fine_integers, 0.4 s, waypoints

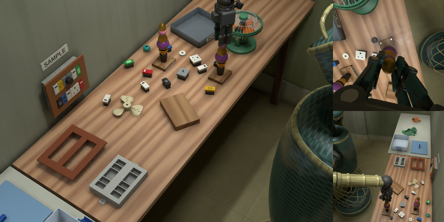R 652 -400 207, 0 0 -100, -82 57 0, 26. Camera -86 901 1396, 42 -53 -73, -80 -60 -3
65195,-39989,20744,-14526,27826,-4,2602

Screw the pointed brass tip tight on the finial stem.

65105,-39978,20695,-14418,27883,7,3823
